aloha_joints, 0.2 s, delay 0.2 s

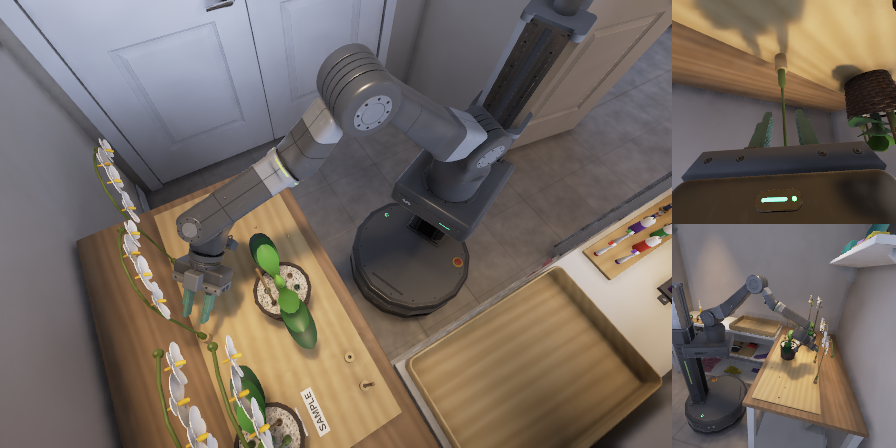R joints 27 60 55 56 42 -81, 768 -262 143, 72 26 -65, -33 94 1, 32. Torso joints 489. Base. Camera 708 57 874, -37 -26 -89, -62 79 2
[0.468, 1.039, 0.952, 0.972, 0.732, -1.417, 0.29, 0.489, 0.000, 0.000, 0.000]

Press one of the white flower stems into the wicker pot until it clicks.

[0.437, 1.092, 0.864, 0.947, 0.736, -1.356, 0.00, 0.489, 0.000, 0.000, 0.000]
